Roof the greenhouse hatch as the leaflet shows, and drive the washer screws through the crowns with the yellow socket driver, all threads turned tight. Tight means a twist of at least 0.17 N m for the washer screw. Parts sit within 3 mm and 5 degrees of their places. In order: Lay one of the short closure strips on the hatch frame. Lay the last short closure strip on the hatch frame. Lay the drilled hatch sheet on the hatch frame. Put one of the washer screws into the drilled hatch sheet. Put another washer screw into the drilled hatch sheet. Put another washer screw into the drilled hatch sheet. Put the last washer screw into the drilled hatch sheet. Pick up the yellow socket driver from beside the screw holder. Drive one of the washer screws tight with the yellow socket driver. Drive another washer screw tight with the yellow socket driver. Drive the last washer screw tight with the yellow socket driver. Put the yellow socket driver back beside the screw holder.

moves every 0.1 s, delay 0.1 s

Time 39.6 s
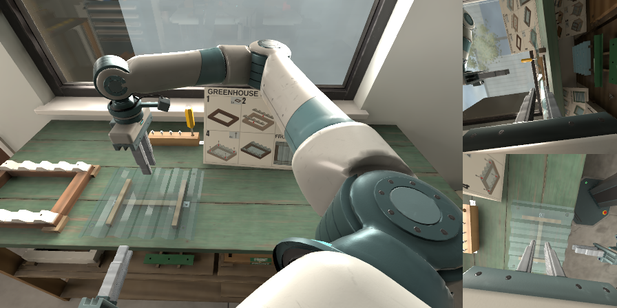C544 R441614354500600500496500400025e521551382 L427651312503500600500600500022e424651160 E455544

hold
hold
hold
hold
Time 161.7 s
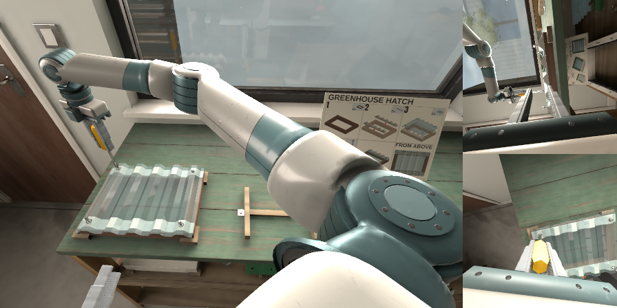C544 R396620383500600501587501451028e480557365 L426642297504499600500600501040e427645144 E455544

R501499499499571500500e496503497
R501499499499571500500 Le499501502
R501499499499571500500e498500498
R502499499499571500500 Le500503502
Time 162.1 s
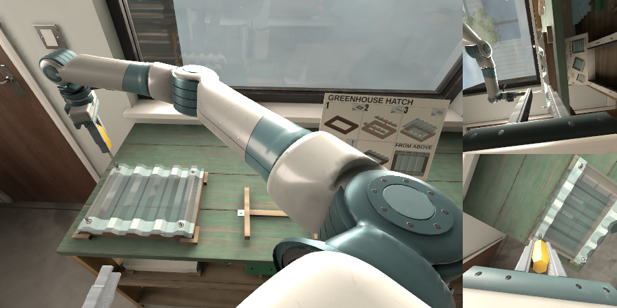C544 R396620383500600501522501403028e480559365 L426643297504499600500600500040e427645144 E455544

R502499499499571500500
R502499500499571500500
R502499500499571500500
R502499499500571500500
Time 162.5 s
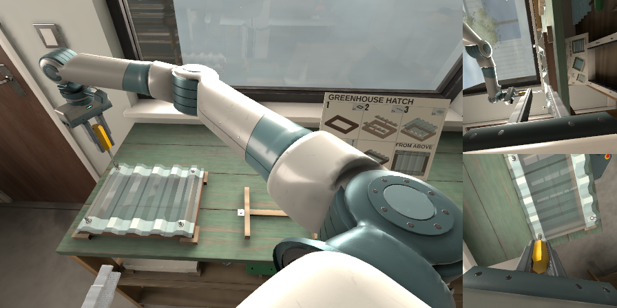C544 R396620383500600500443500418028e480559365 L426642297504499600500600501040e427645144 E455544

R502499499500571500500
R502499499500571500500e497503498
R502499500499571500500
R502499500499571500500
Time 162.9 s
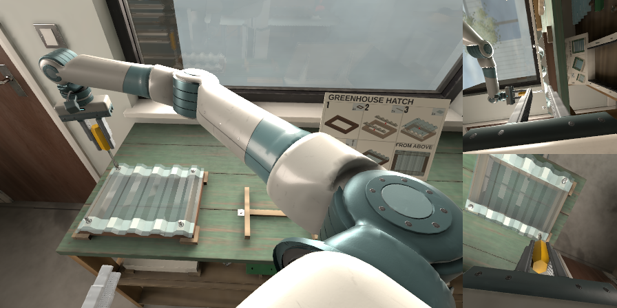C544 R396620383500600501401500488028e480561365 L426642297504499600500600501040e427645144 E455544

R502499499499571500500
R502499499500571500500e498503498
R502499499500566500500
R502495499500540500500
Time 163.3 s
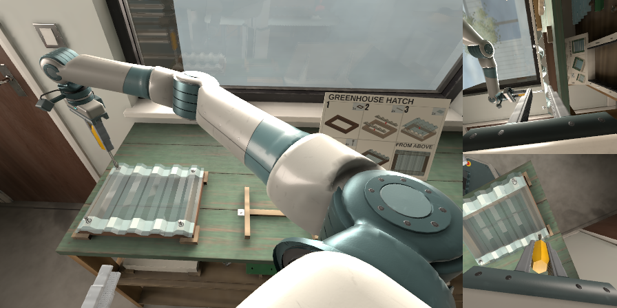C544 R396620383500600500418500558028e479562365 L426642297504499600500600501040e427645144 E455544

R502491499500507500500
R502490499500471500500
R501493499500448500500
R501497500500435500500
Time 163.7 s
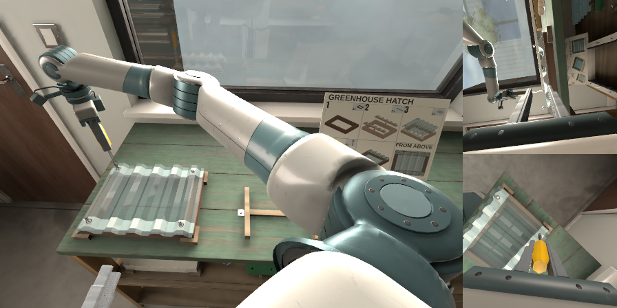C544 R396618383500600500442500581028e480561365 L426642297504499600500600501040e427645144 E455544

R500499500500430500500e496494498
R501499500501429500500
R501498499501429500500
R501498499500429500500
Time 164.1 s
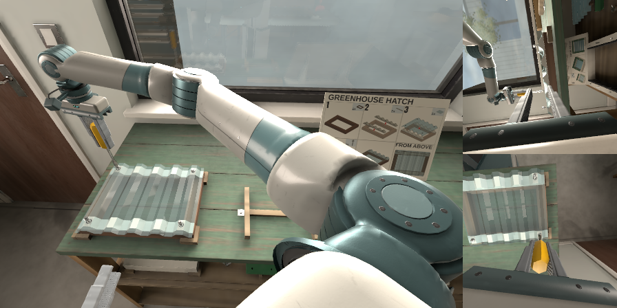C544 R396618383500600500401500516028e479560365 L426643297504499600500600501040e427645144 E455544

R501498499500429500500e497494499
R500499499500429500500 Le499501501
R501499499501430500500
R501498499501430500500
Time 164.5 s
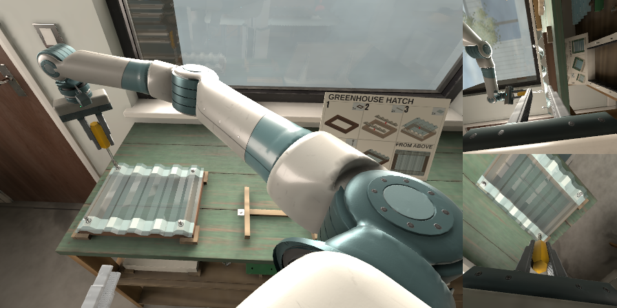C544 R396617383500600500422500437028e479558365 L426642297504500600500600500040e427645144 E455544

R501499499500429500500
R501499499500429500500
R501499499500429500500
R502499499501429500500e500495500
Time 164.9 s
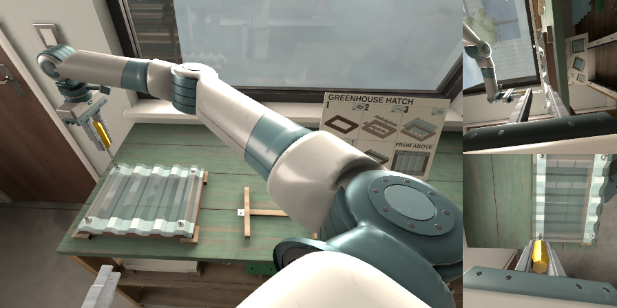C544 R396618383500600500494500400028e479557365 L426642297504499600500600501040e427645144 E455544

R502498499501429500500
R502498499501429500500
R501498499500429500500
R501499499500429500500
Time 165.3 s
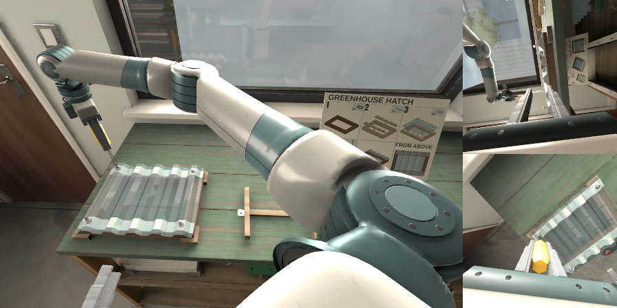C544 R396618383500600501570500429028e480556365 L426643297504499600500600501040e427645144 E455544

R501499499500433500500
R502503499500453500500
R502506500500475500500
R502506500
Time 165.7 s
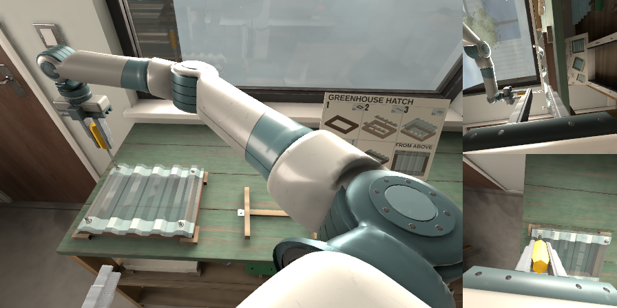C544 R396618383500600500600500498028e480557365 L426643297504499600500600501040e427645144 E455544

hold
hold
hold
hold
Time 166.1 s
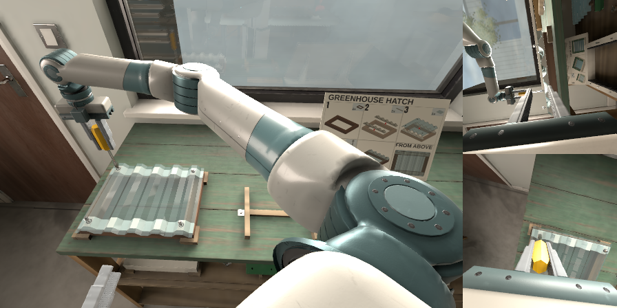C544 R396620383500600500600500505028e480558365 L426643297504499600500600501040e427645144 E455544

R501499499500523500500e496498498
R501499499499546500500
R501499499499565500500
R501499499499569500500e495502497
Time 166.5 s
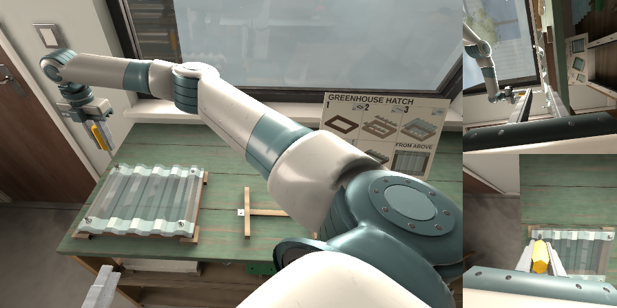C544 R396620383499600500597501474028e480557366 L426642297504499600500600501040e427645144 E455544

R501499499500570499500 Le499500501
R501499499500570500500e496500498
R501499499499571500500 Le500504502
R502499499499571500500
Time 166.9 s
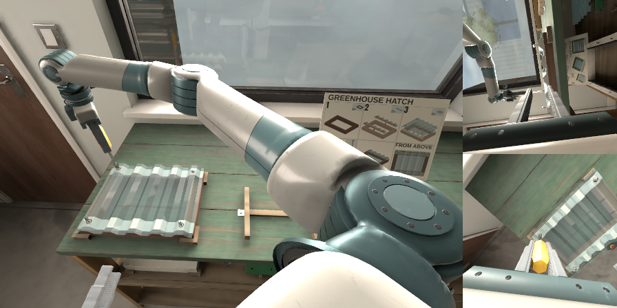C544 R396620383500600501546501411028e479558365 L426642297504499600500600501040e427644144 E455544

R502499500499571500500
R501499499499571500500
R501499499499571500500
R502499499499571500500
